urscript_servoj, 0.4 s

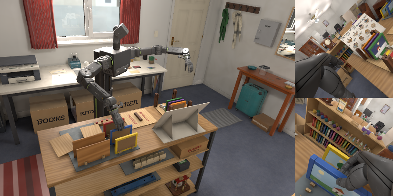R joints 99 80 -119 80 82 -33 37, 533 -550 148, 8 16 -98, 89 -45 0, 10, tips 13 28 105, 17 50 105, 4 50 105, -11 50 103, -23 49 92. L joints 96 59 -90 52 130 -67 -59, 623 423 316, 15 -14 -98, -69 69 -21, 81, tips 13 10 103, 18 -89 104, 3 -90 105, -11 -90 102, -24 -88 86. Torso joints 825. Base. Camera 1238 -1546 1079, -41 77 -48, 86 51 9
servoj([1.7202, 1.3975, -2.0730, 1.3909, 1.4338, -0.5839, 0.6458]) # right
rq_move(225) # right
set_thumb([0.013, 0.028, 0.105]) # right
set_index([0.017, 0.050, 0.105]) # right
set_middle([0.004, 0.050, 0.105]) # right
set_ring([-0.011, 0.050, 0.103]) # right
set_little([-0.023, 0.049, 0.092]) # right
servoj([1.6742, 1.0319, -1.5652, 0.9016, 2.2624, -1.1701, -1.0325]) # left
rq_move(0) # left
set_thumb([0.013, 0.010, 0.103]) # left
set_index([0.018, -0.089, 0.104]) # left
set_middle([0.003, -0.090, 0.105]) # left
set_ring([-0.011, -0.090, 0.102]) # left
set_little([-0.024, -0.088, 0.086]) # left
set_torso([0.825])
set_base([0.000, 0.000, 0.0000])

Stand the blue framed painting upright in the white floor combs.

servoj([1.8649, 1.4438, -1.9510, 1.6256, 1.2781, -0.8833, 0.8310]) # right
rq_move(255) # right
set_thumb([0.015, 0.044, 0.099]) # right
set_index([0.017, 0.042, 0.102]) # right
set_middle([0.004, 0.047, 0.104]) # right
set_ring([-0.010, 0.047, 0.102]) # right
set_little([-0.023, 0.048, 0.092]) # right
servoj([1.6735, 1.0310, -1.5651, 0.8995, 2.2628, -1.1702, -1.0337]) # left
set_base([0.000, 0.000, -0.0002])
